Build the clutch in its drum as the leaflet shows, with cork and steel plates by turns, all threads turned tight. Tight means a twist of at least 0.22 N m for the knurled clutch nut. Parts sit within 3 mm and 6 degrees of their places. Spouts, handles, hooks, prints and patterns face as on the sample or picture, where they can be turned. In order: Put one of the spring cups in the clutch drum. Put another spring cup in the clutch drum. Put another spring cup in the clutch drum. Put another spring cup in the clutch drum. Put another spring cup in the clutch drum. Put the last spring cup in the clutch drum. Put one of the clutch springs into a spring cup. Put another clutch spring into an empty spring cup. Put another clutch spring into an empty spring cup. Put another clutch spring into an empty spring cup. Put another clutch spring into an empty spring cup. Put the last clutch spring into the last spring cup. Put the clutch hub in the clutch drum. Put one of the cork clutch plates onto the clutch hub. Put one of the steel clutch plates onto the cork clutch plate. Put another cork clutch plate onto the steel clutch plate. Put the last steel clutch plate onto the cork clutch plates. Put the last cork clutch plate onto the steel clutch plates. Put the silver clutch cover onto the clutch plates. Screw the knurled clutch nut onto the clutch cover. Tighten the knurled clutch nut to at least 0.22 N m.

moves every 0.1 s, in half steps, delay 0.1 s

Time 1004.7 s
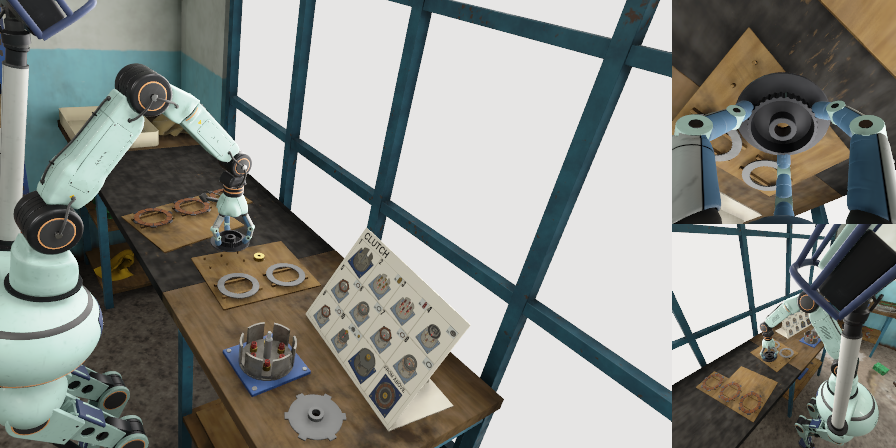C529 R449714592500600500562500578075t500453646i538522646m460522646e400596549

R538484405498508499500
R539484403498508499500
R539484403497508501500
R538484405497508501500
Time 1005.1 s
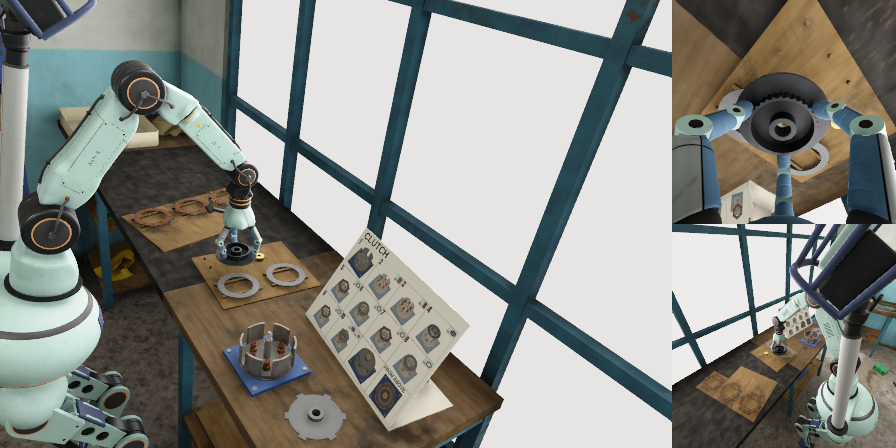C529 R459711568500600501568500574075t500453646i538522646m460522646e401591537

R538484405498510499500
R539484403500510500500
R539484403500508500500
R539484403498508499500
